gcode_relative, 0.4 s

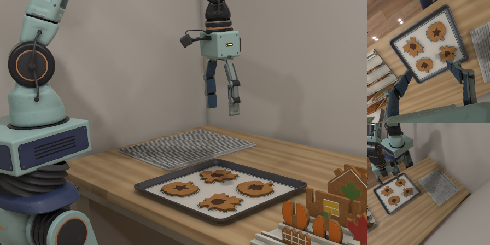R 320 -347 1065, 0 1 -100, 45 89 1, 100. Base. Camera -763 -1098 1335, 76 61 -23, 62 -79 -7

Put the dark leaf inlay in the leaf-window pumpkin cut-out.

M2
